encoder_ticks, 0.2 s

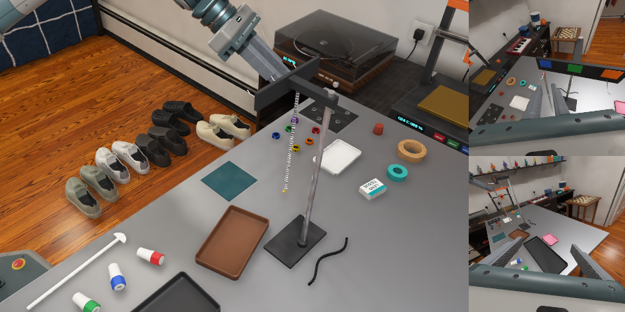R joints 43 24 -19 127 -126 84 27, 642 -74 270, 62 66 -43, 60 -75 -28, 128. L joints -35 120 35 93 77 -46 -130, 750 568 368, 75 19 -63, 24 -97 0, 24. Torso joints 658. Camera 1073 -97 838, -41 61 -68, 83 56 1
2543,2319,1829,3490,609,3000,2354,128,1650,3412,2450,3104,2928,1526,567,24,658

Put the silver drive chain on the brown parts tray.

2543,2319,1829,3491,609,3001,2354,128,1615,3436,2456,3057,2949,1553,549,24,658
